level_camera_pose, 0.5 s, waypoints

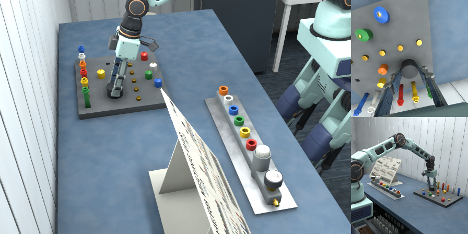R -197 776 1140, -30 95 -7, 21 0 -98, 51. Base. Camera 834, 0 62 78, 100 1 0
R451694535470595493521500402051 B500500500

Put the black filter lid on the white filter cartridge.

R456687531470595493521500402047
